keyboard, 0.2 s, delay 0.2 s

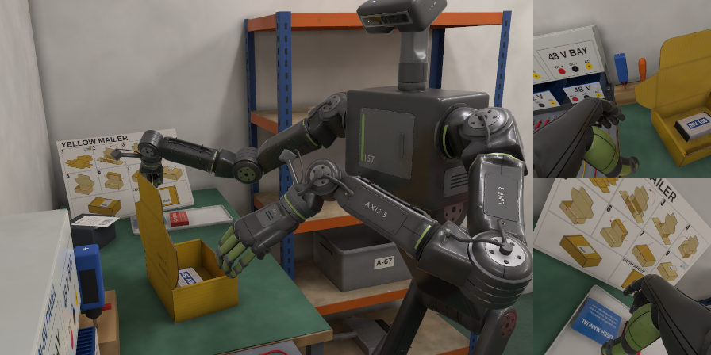R -397 462 1471, 0 100 0, -33 0 94, 58, tips 15 -3 124, 15 97 125, 6 44 74, -10 40 66, -21 39 59. L -54 383 827, -29 88 37, 86 8 50, 63, tips 14 -8 124, 21 -86 125, 4 -86 125, -13 -87 121, -27 -89 109. Base. Camera 556, -1 27 96, 100 3 0

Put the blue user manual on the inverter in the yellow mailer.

R> f25 s1 x2 thumb 0 3 0 index 0 -2 0
